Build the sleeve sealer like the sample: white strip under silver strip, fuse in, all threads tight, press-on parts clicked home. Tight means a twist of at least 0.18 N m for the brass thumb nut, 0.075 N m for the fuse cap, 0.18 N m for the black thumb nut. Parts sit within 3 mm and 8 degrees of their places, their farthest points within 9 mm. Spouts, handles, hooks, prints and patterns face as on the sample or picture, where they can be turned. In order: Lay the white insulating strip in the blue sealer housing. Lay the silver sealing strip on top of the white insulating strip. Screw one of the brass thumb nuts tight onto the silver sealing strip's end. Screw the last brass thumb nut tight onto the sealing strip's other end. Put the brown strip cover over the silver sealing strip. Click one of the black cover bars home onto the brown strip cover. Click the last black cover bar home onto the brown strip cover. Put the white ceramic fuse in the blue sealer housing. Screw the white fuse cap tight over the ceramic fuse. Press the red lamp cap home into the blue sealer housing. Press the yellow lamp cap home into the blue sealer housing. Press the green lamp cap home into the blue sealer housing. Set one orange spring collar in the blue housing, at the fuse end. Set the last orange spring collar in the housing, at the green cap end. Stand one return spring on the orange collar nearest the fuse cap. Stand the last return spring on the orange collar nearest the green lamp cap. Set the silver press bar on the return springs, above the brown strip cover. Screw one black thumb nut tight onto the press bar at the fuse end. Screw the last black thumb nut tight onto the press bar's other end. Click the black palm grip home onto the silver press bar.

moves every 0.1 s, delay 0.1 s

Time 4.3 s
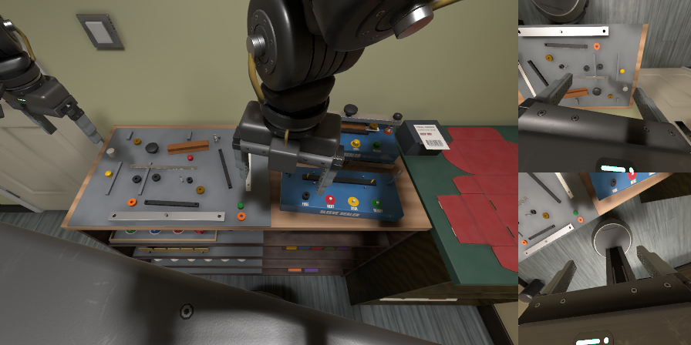C555 R507576298500600500597500476110e568491296 L393595340500600500403500524110e362505291 E514555

hold
R510498499500502500500
R526495498500506500500
R542491497500510500500
R553489496500512500500e551489479
R559488495500513500500e556485470
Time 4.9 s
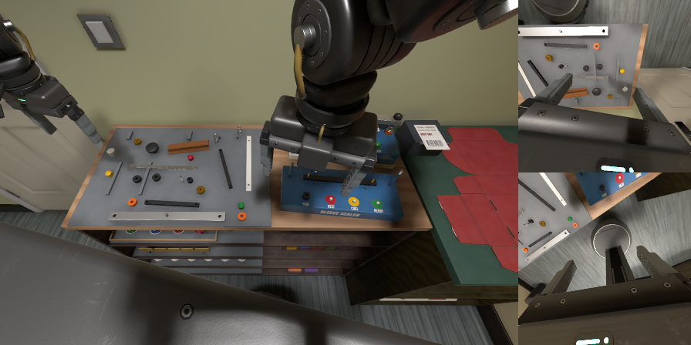C555 R522573297500600500594500465110e583489291 L393595340500600500403500524110e362505291 E514555

R559488494500513500500e556490468
R558487495500514500500e556497468
R557488496499514499500e553501467
R558488496499514499500e548497459
R559488496500513499500e544496454
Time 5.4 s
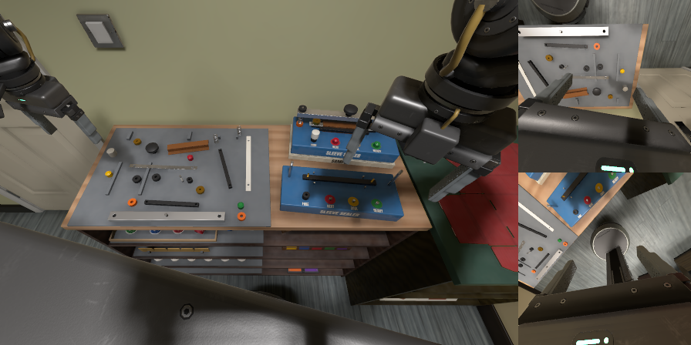C555 R551567295500600500583500444110e610487274 L393595340500600500403500524110e362505291 E514555

R559487495500513500500e538494450
R558487495500513500500e533495450
R554488495500513499500e524495452
R550489497500512499500e518497458
R540491498500510499500e511496467
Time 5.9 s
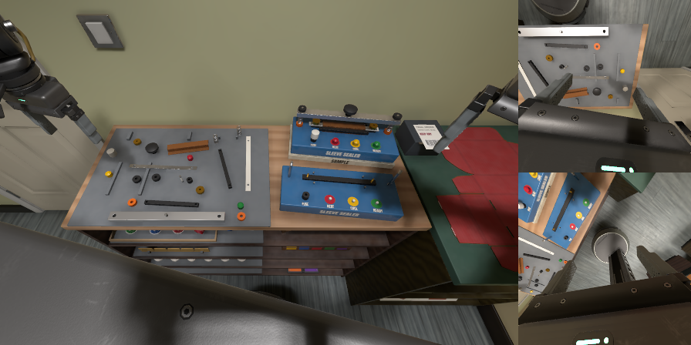C555 R581561292499600500567501426110e626485250 L393595340500600500403500524110e362505291 E514555

R532493499500507499500e507497476
R521496499500504499500e504498486 L500500500
R509498500500502499500
R502499500
hold
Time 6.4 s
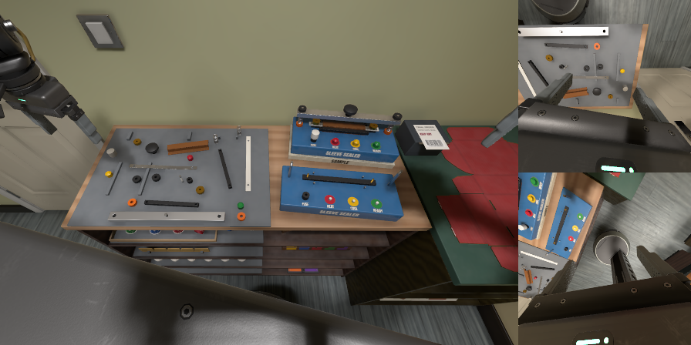C555 R588560292500600500563500422110e628485243 L393595340500600500403500524110e362505291 E514555

hold
R500499500 L500499500
R500495500e500496500 L500495500e500495500
R500488500e500488500 L500487500e500488500
R500480500e500480500 L500479500e500480500
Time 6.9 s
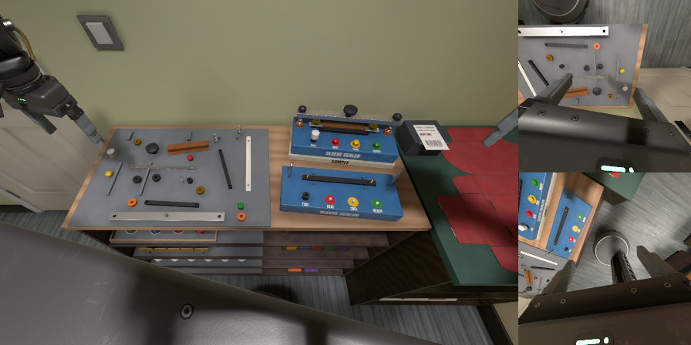C555 R588559292500600500563500422110e628485243 L393594340500600500403500524110e362505291 E514555

R500473500e499476499 L500474499e500475499
R500471499e499475498 L500472499e501474498
R500474499e499477499 L500474499e501476499
R500478500e500478500 L500477500e500478500
R500479501e500478500 L500479500e500479501
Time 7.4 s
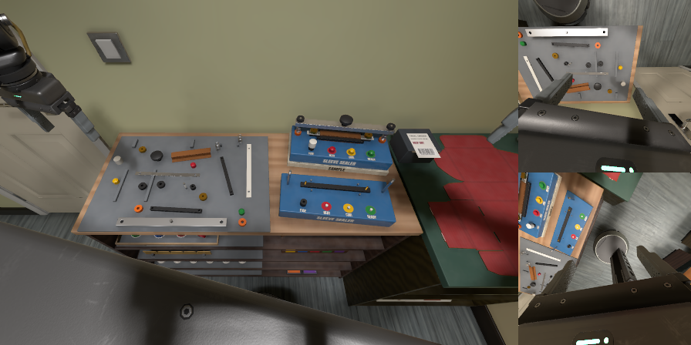C555 R588557292500600500563500422110e628484242 L393593340500600500403500524110e362504290 E514555

R500480501e500478500 L500480500e500479501
R500479500e500478500 L500479500e500478501
R500480499e501479501 L500481500e500479501
R500485499e503482502 L500486500e499483502
hold
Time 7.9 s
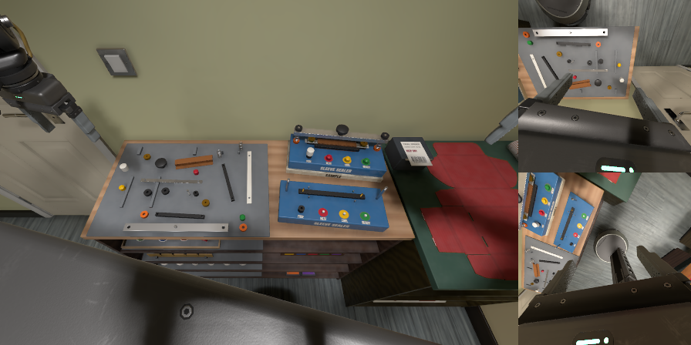C555 R588559292500600500563500422110e628485243 L393594340500600500403500524110e362505291 E514555

L501498500
hold
hold
hold
hold
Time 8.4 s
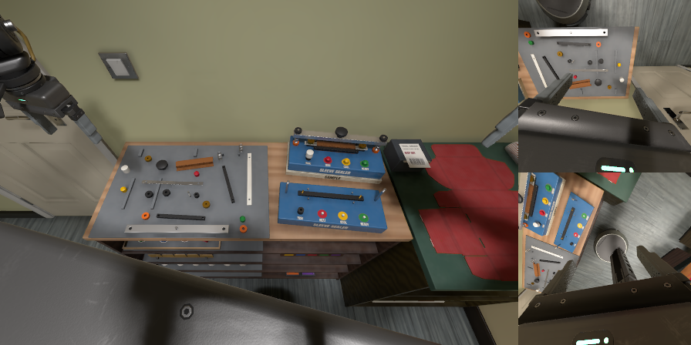C555 R588560292500600500563500422110e628485243 L393595340500600500403500524110e362505291 E514555

hold
L499501499
L498503498500499499500
L496505496500498497500
L495507495500497496500
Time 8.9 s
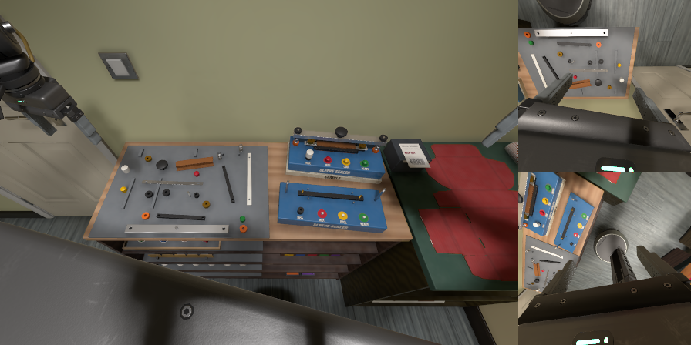C555 R588560292500600500563500422110e628485243 L392596339502600500403502523110e360507289 E514555

L495509493501497495500e488513489
L496512492501497494500e487515487
L499515491500496493500
L502518491500496492500
L505520491500497491500
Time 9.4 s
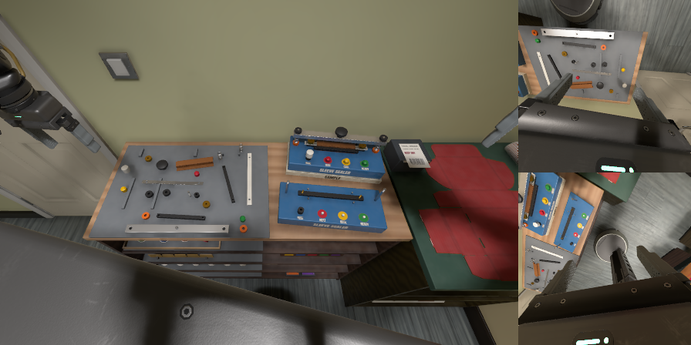C555 R588560292500600500563500422110e628485243 L391602336513599501402512517110e353516284 E514555

L509524490500498489500
L515526491499498488500
L523528492499500487500e489540495
L531528494500501487500e492545499
L539528495500503487500e495551504
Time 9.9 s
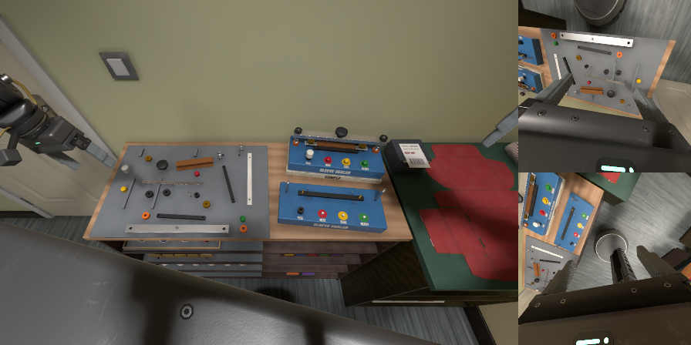C555 R588559292500600500563500422110e629485243 L400616332533594501407533515110e347536280 E514555

L548526497499505486500e501552510
L554524498499508486500e505551518
L560520498500510486500e510548522
L568515499501513486500e516545529
L572510497501514487500e522540536
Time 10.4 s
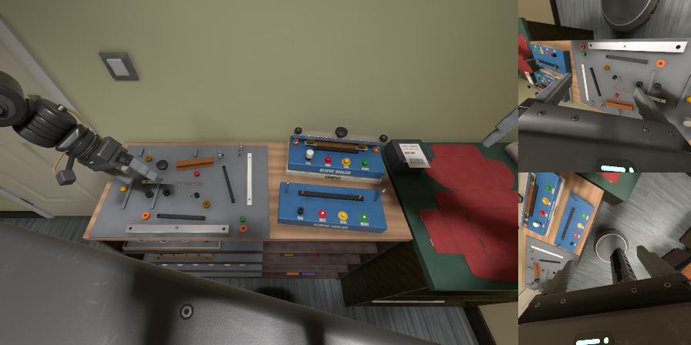C555 R588559292500600500563500422110e629485243 L432627330556582492422556530110e350562289 E514555

R501500500 L574505496502516489500e528534542
L574500493503519491500e534527547
L572496491504520493500e539518550
L568493489505521495500e543509551
L562491486506522497500e545498550
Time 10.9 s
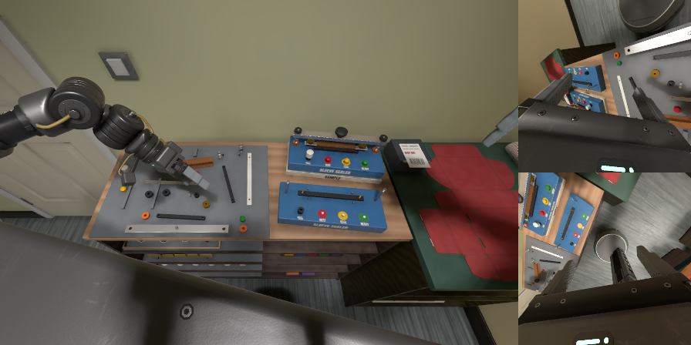C555 R588559292500600500563500422110e628485243 L464627327561576478442562553110e368574313 E514555

L556491484508523499500e548490549
L548491483509523501500e550482546
L540492484510522503500e552475542
L531494486510521505500e552468537
L524496488511520507500e551463532
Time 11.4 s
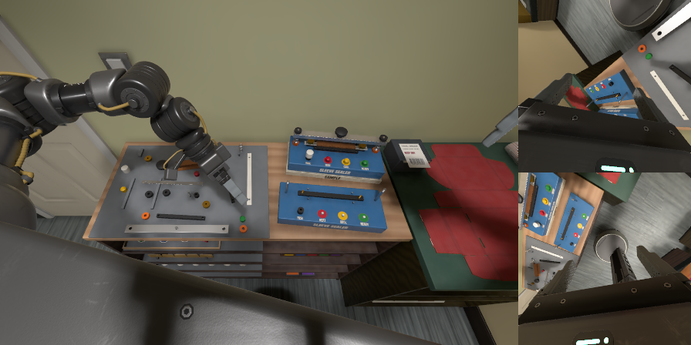C555 R588560292500600500563500422110e628485243 L488623319548582468467550580110e393564335 E514555

L516497491512518508500e547459525
L510498494513517509500e546456521
L504498498513516510500e545456514
L499498502512514511500e543455509
L495499506512512511500e537457505
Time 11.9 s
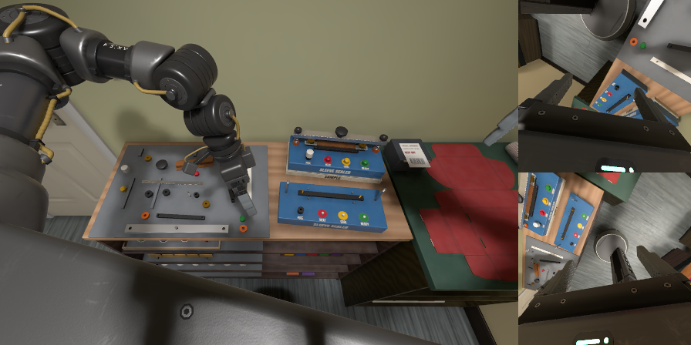C555 R588559292500600500563500422110e628485243 L492622317523595478488525596110e416543345 E514555

L493498509512511510500e534459501
L492497510511510509500e530463498
L491496511510508509500e527466496
L490496511509506508500e524469494
L491496510508505507500e521474494
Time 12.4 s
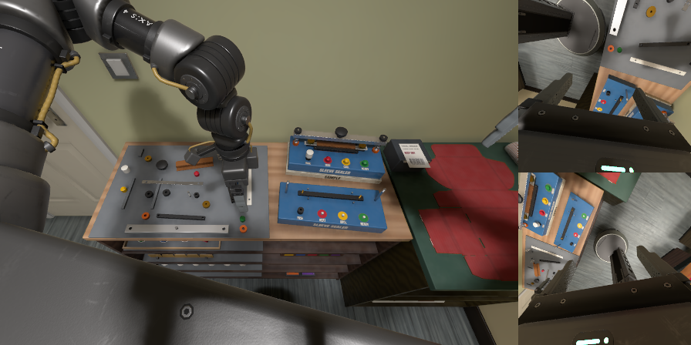C555 R588560292500600500563500422110e628485243 L488621322507599492500508600110e430524344 E514555

L493496509507504506500e516480495
L494497507505503505500e512485496
L496498505503501503500e508490497
L498499503
L499500501501500500500
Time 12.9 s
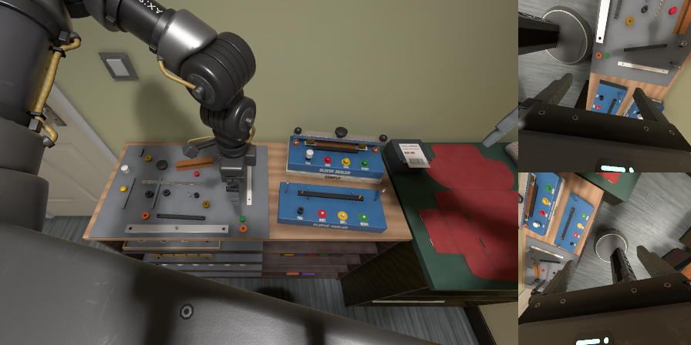C555 R588560292500600500563500422110e628485243 L485620325500600500503500600110e436518342 E514555

hold
hold
hold
B500500498
B500500488
B500500473
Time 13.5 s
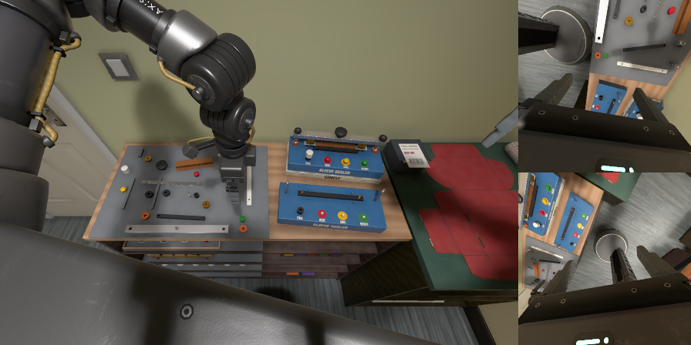C555 R588560292500600500563500422110e629485243 L485620325500600500503500600110e436518342 E514555

R501500499 B500500457
R503500498 L503499499500501501500 B500500445
B500500435
R502500498 B500500430
B500500430
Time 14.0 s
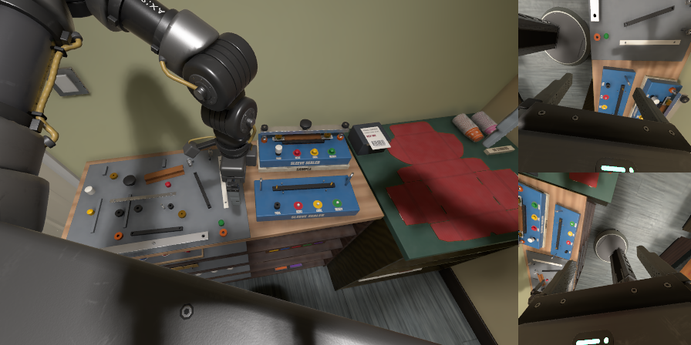C555 R588560292500600500563500422110e628485243 L486620325500600500504500600110e436518342 E514555

B500500433
L499500500 B500500440
B500500449
L499500500 B500500461
B500500476
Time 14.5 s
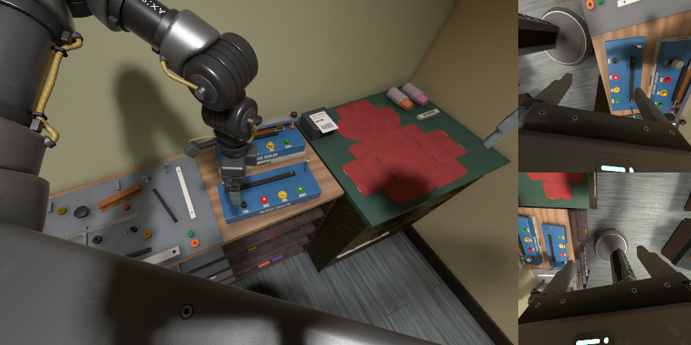C555 R588560291500600500563500422110e628485243 L486620325500600500504500600110e436518342 E514555

R499500501 L498500500
R497500502
hold
hold
L500500500
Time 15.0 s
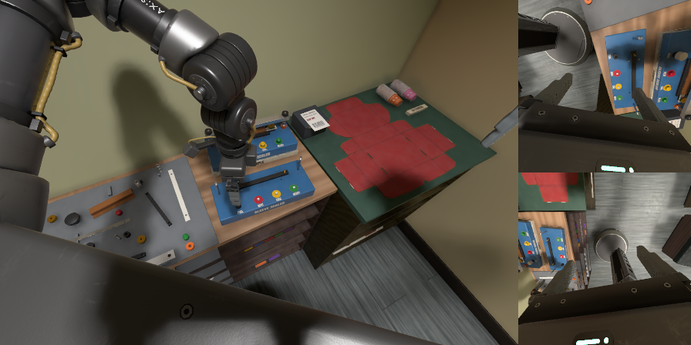C555 R588560292500600500563500422110e629485243 L486620325500600500504500600110e437518341 E514555

R502500499
L501500499500499500500
hold
L499500500
hold
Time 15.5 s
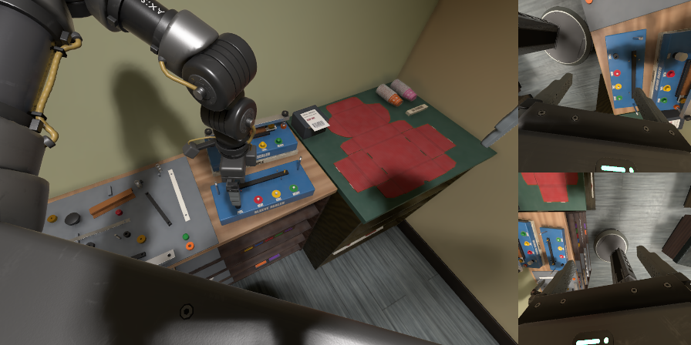C555 R588560292500600500563500422110e628485243 L485620325500600500503500600110e436518342 E514555

hold
E504499
E524494
E553486
E580479
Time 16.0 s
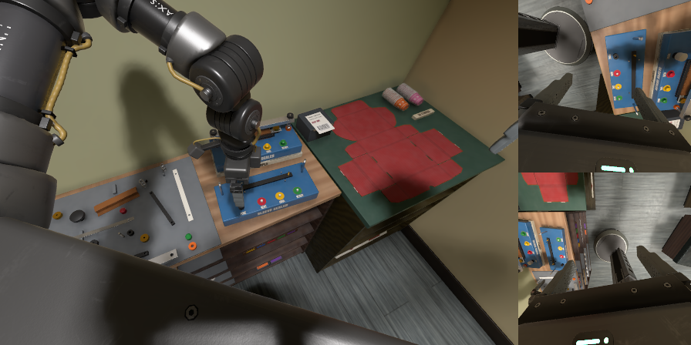C553 R595560279500600500552500415110e629486226 L498620326500600500516500599110e451519348 E521553

E590476
E577480
hold
hold
hold
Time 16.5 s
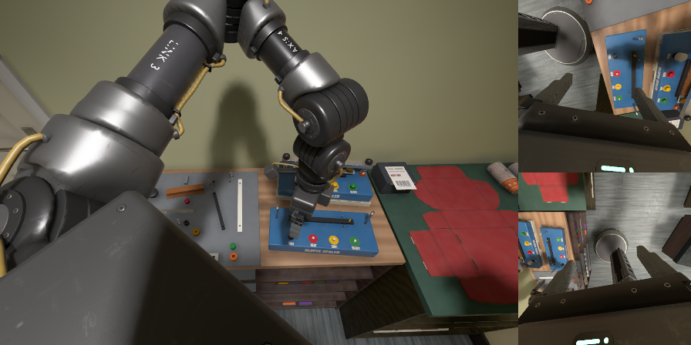C549 R605562246500600500523500403110e621487184 L527622320500600500546500589110e490520356 E539549

hold
hold
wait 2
L492509509500506500460
L483519520500512500460
L475528529500516500460
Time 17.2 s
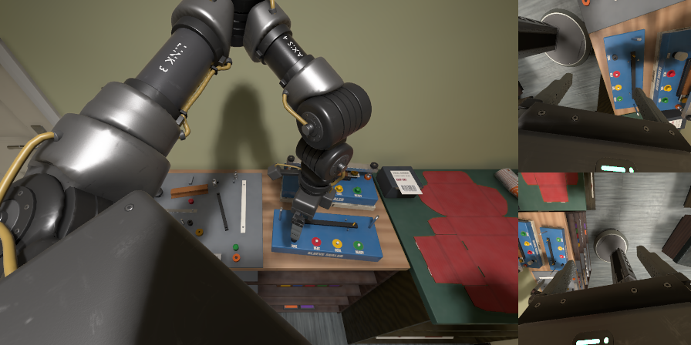C548 R605562245500600500523500403110e620487184 L524626324500600500553500585100e486523359 E540549

L472531533500518500460
L470533535500519500460
L470532534500520500461e458533518
L471532534501520500500e458532515
L471532533501520500500e456533512
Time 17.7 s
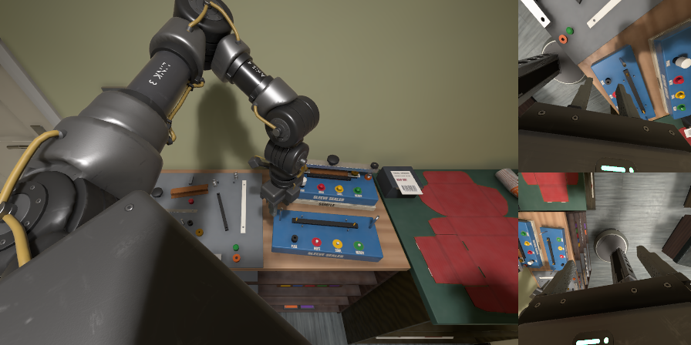C549 R605562245500600500523500403110e621487184 L510642340500600500578500563032e468539368 E540549

L471533534501520500500e457535508
L471533534500520500500
Re499500500 L471534535500520500500e459531502
L471534534500520499500
L470536534501520500500
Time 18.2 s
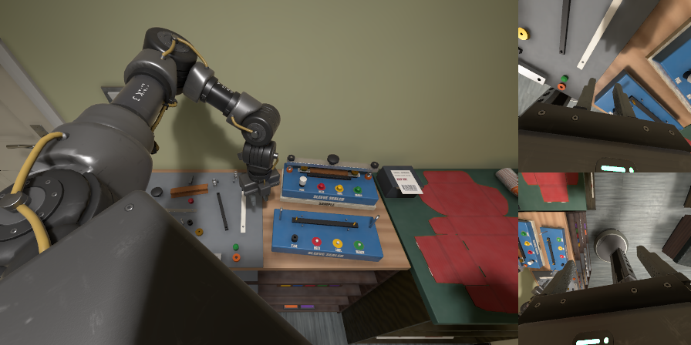C549 R605561245500600500523500403110e620487184 L495658357500600499594500533032e447554370 E540549

L471535533501520500500e471525496
L474533530501518500500
L478530525500515499500
L487526516500510499500
L494523508
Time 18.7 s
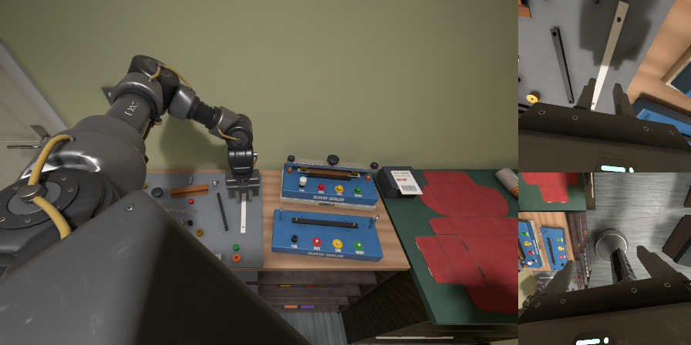C549 R605562245500600500523500403110e621487184 L483676371500600499600500505032e438564368 E540549

L499514502
hold
hold
hold
hold
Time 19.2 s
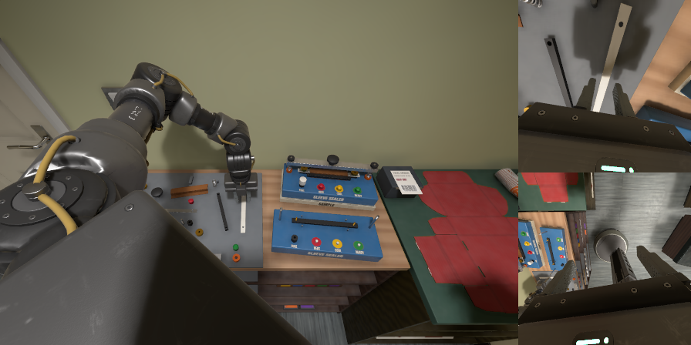C549 R605562245500600500523500403110e620487184 L483679372500600500600500505032e438567368 E540549

L501506501500501500500
L501512501
L501515501500502500500
L500514501
L500508501501501500500
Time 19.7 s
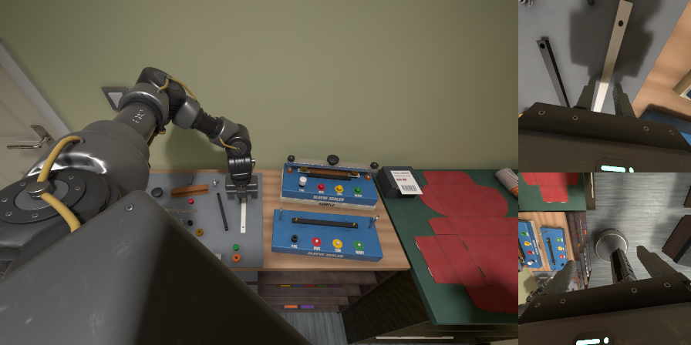C549 R605562245500600500523500403110e620487184 L483684372500600500600500503032e440570368 E540549

L500503500
hold
L500500500
hold
L500501500
L500502500
L500503500
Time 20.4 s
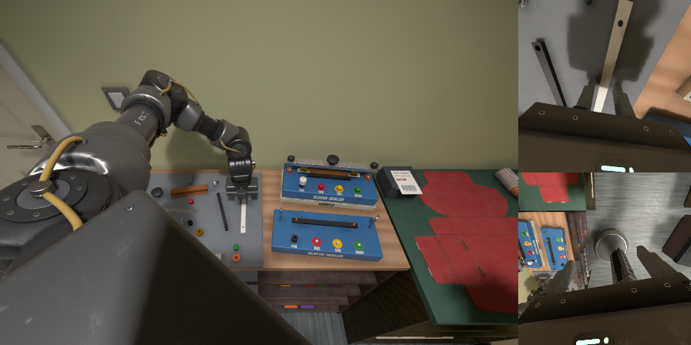C549 R605562245500600500523500403110e620487184 L484685372500600501600500502032e441571368 E540549

L500504500
L500504500
L500500500
hold
hold
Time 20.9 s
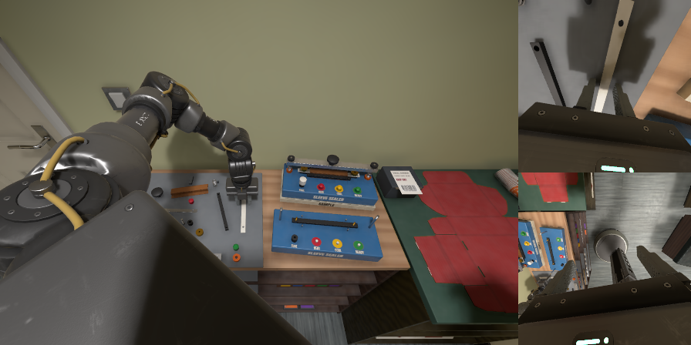C548 R605562245500600500523500403110e620487184 L483686373500600501600500502032e441571368 E540549

hold
hold
hold
L500500500500500500479
hold
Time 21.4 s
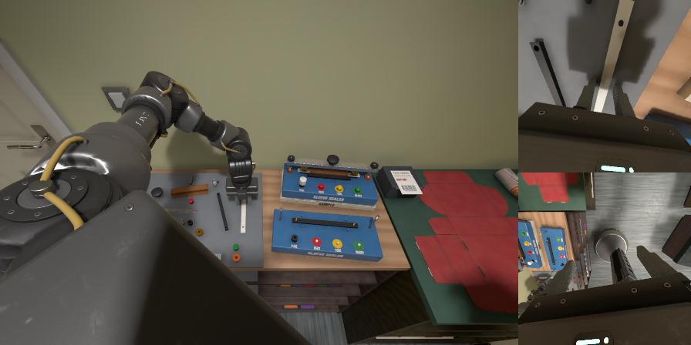C549 R605562245500600500523500403110e620487184 L483686372500600501600500502030e441571368 E540549

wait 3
L500500500500500500494
hold
hold
L500483500
L502466499500499500500
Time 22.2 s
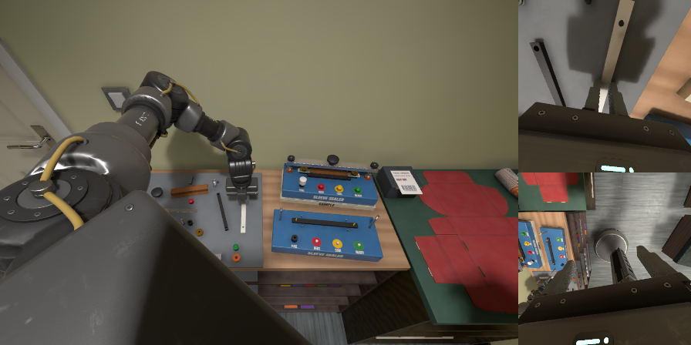C549 R605562245500600500523500403110e620487184 L483685372500600500600500502016e440570368 E540549

L510453496500494500500
L518450492500489500500
L526449490500485500500e510474504
L530450488499483501500e517474504
L532454487499481501500e524474504
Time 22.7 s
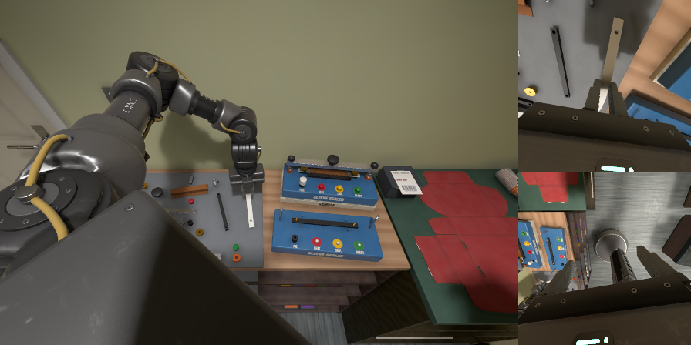C549 R605562245500600500523500403110e621487184 L491662370501600501598499518016e441557370 E540549

L533460487500481500500
L533473486500480500500
L534485486500480500500
L533495486499480500500
L534498487499480500500
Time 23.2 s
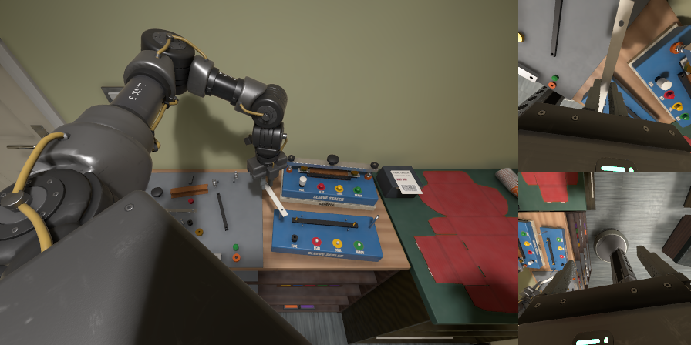C549 R605562245500600500523500403110e620487184 L510647362500600501585500553016e456551370 E540549

L534499487500479500500
L535499486500479500500
L535499485500480500500
L534499486500480500500
L534499486500480500500e534499491
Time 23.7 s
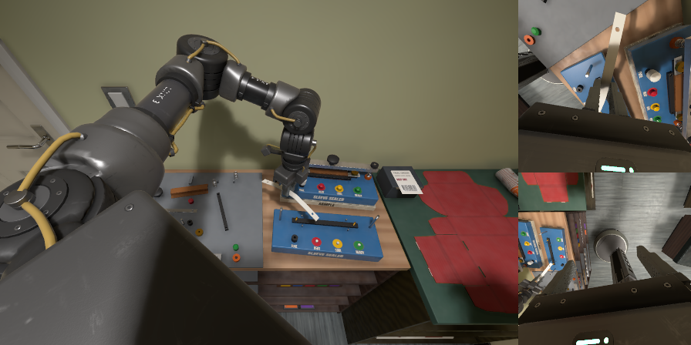C549 R605562245500600500523500403110e620487184 L525646356499600500563500577016e473554368 E540549

L533499486500480500500e537491490
L534499487500479499500e535493489
Re500501500 L534502486500479500500e533501488
L534508486500479500500
L533518487500480500500
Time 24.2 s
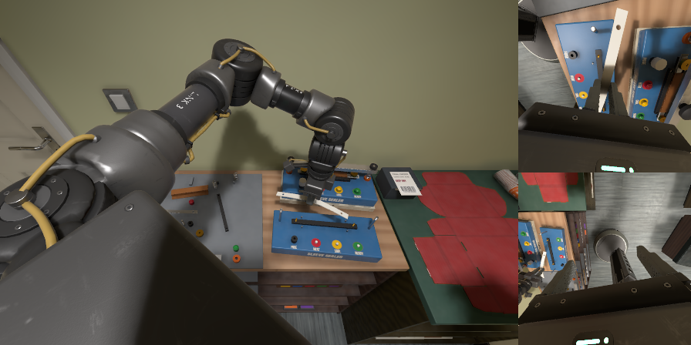C548 R605563245500600500523500403110e621488184 L542648349499600500532500595016e491554362 E540549

L528526489500484499500
L521535492500488499500
L511535495501493500500
L504528499
L500516500
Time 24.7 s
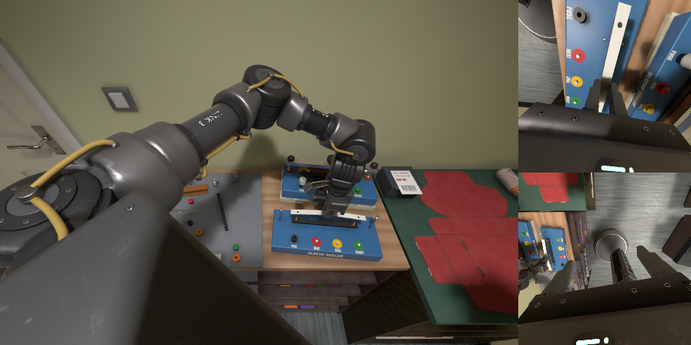C549 R605562245500600500523500403110e620487184 L553661344499600500510500599016e501566355 E540549

L500506500500500499500
hold
hold
hold
L500502500
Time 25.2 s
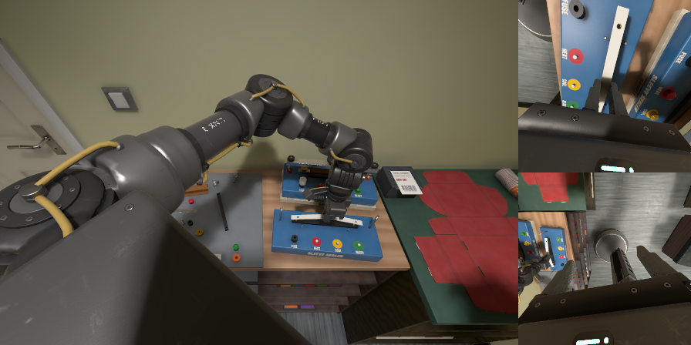C549 R605562245500600500523500403110e621487184 L553664344500600500510500600016e501567355 E540549

L500504501
L499505501
L499505501
L499505501
L500505501
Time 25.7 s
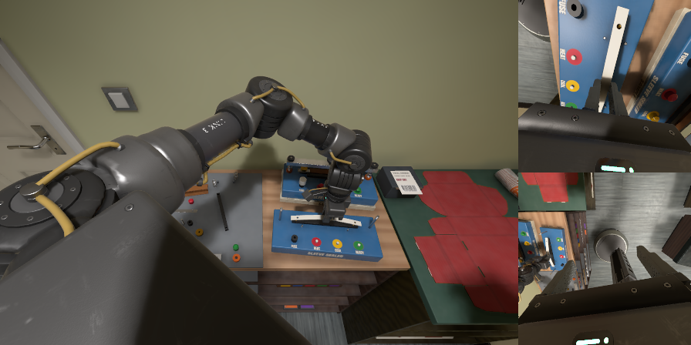C549 R605562245500600500523500403110e620487184 L553666345500600500510500600016e501568355 E540549

L500505501
L500505500
L500505500
L500505500
L500505500
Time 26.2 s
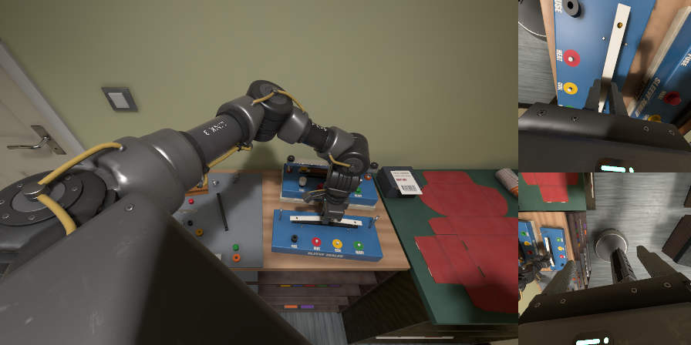C549 R605562245500600500523500403110e620487184 L553669345500600500510500600016e501570354 E540549

L500506500
L500506500
L500506500
L500505500
L500506500
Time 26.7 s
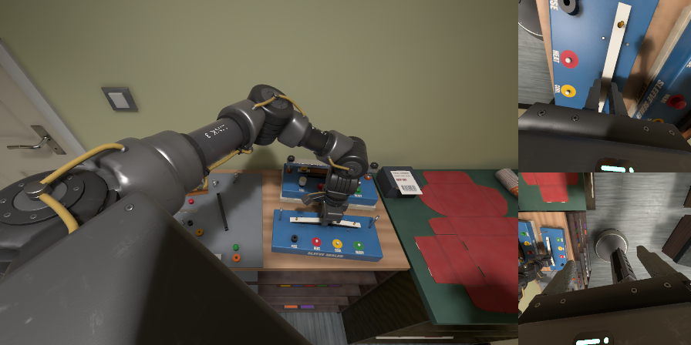C549 R605562245500600500523500403110e620487184 L553672345500600500510500600016e501572353 E540549

L500506500
L500505500
L500503500
hold
hold
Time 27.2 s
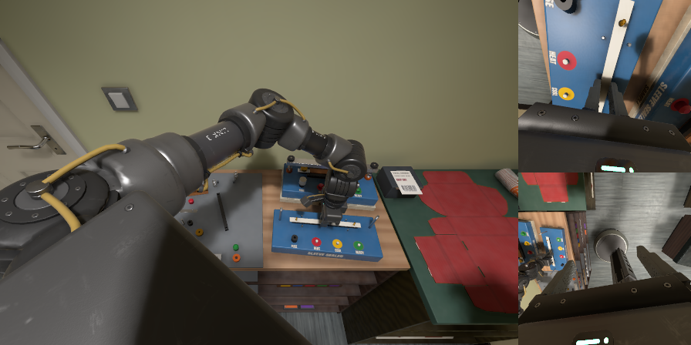C549 R605562245500600500523500403110e620487184 L553674345500600500510500600016e501574353 E540549

hold
L500500500500500500510
L500500500500500500509
hold
hold
L497492500e500492503
